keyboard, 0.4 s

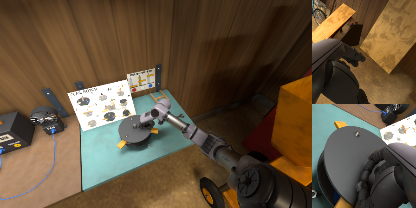R -62 727 504, 1 100 0, -100 1 4, 4, tips 15 32 108, 22 58 109, 5 44 67, -12 41 59, -27 38 54. L -563 333 -273, -82 57 3, 3 0 100, 96, tips 15 12 123, 26 -105 124, 5 -106 125, -16 -106 122, -40 -102 103. Base. Head -58 45. Camera 854, 0 71 71, 100 0 0

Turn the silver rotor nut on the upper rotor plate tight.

R> d3 e50 x4 middle 0 0 -2 ring 0 0 -1 little 0 1 -1
